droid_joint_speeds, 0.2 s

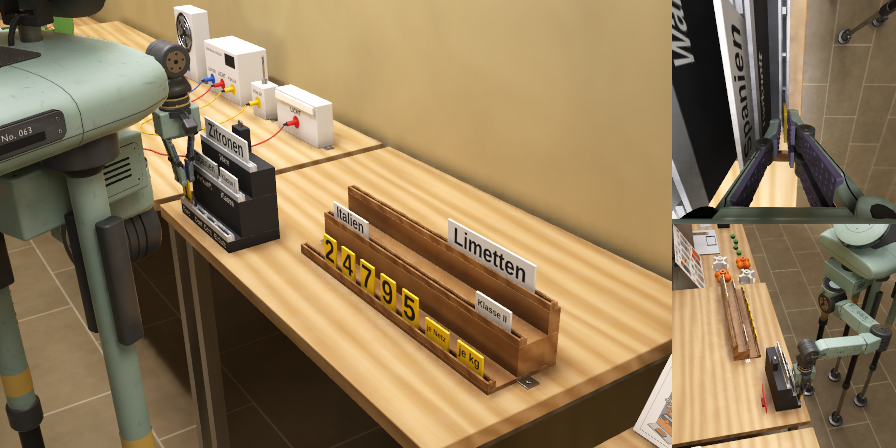R joints -85 100 78 100 78 98 97, 645 279 896, 2 -1 -100, -92 40 -3, 8. Torso joints 587. Base. Camera -468 -918 1523, 73 53 -43, 57 -82 -4

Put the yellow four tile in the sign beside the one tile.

[-0.01, 0.15, -0.18, -0.08, -0.18, 0.16, 0.02, 0.93, 0.000, 0.000, 0.000, 0.00]
